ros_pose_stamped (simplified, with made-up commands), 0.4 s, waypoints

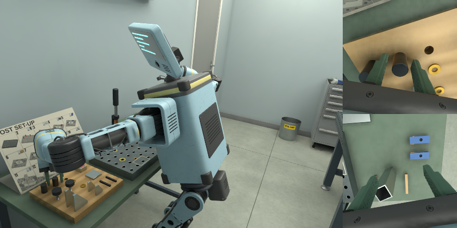R 344 -437 210, 14 1 -99, 13 -99 1, 82. L 432 428 24, 0 0 -100, -53 -85 0, 42. Base. Camera -402 1018 719, 40 -85 -35, -89 -45 6
right_pose: {position: {x: 0.3437, y: -0.4374, z: 0.2103}, orientation: {x: -0.995, y: -0.065, z: -0.072, w: 0.001}}
right_gripper: {position: 0.0816}
left_pose: {position: {x: 0.4320, y: 0.4275, z: 0.0237}, orientation: {x: 0.961, y: -0.277, z: -0.001, w: 0.001}}
left_gripper: {position: 0.0424}
base: {forward: 0.0000, left: 0.0000, turn_left: 0.000}

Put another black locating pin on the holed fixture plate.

right_pose: {position: {x: 0.3431, y: -0.4375, z: 0.2097}, orientation: {x: -0.995, y: -0.065, z: -0.072, w: 0.001}}
left_pose: {position: {x: 0.4320, y: 0.4275, z: 0.0177}, orientation: {x: 0.961, y: -0.278, z: 0.000, w: 0.000}}
left_gripper: {position: 0.0023}
base: {forward: 0.0001, left: 0.0002, turn_left: 0.000}
